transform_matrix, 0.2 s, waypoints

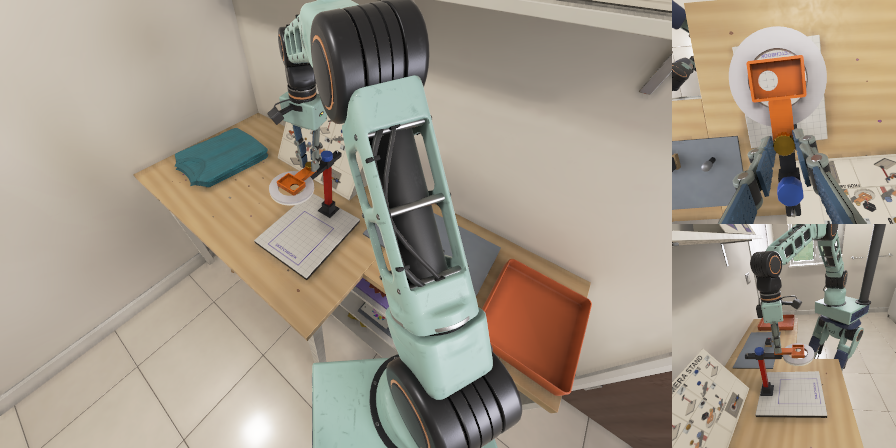R 602 168 291, 0 0 -100, 54 84 0, 26. Base. Camera -4 130 753, 63 -4 -78, -6 -100 0
matrix: -0.840 0.543 -0.002 0.602 0.543 0.840 -0.001 0.168 0.001 -0.002 -1.000 0.291; gripper: 0.026
base: 0.000 0.000 0.000

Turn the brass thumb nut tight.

matrix: -0.558 0.830 -0.002 0.601 0.830 0.558 0.001 0.169 0.002 -0.001 -1.000 0.289; gripper: 0.001
